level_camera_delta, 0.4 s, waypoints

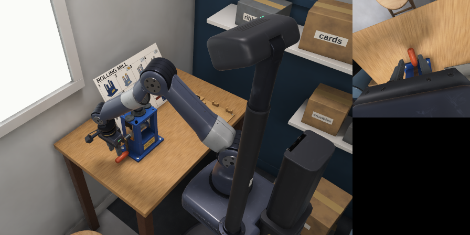R -263 1076 944, 9 100 5, -78 4 63, 38. Base. Camera 1171, 0 68 73, 100 0 0

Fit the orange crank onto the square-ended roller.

R485434481524500483500
